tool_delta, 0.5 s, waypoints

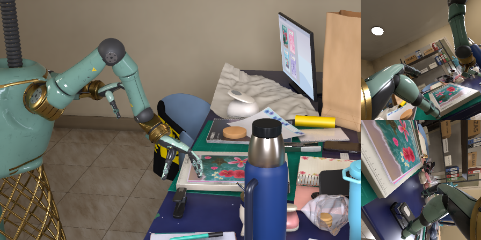R -20 698 1500, 2 86 -51, 99 -9 -12, 81, tips 13 -10 103, 18 89 104, 3 90 105. L -184 587 1800, 61 61 -50, -70 72 2, 81, tips 13 10 103, 18 -89 104, 3 -89 105. Camera 773, -1 34 94, 100 3 0

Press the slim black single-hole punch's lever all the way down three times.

R503497502502502500500t500500500i500500500 L502501500500500501500
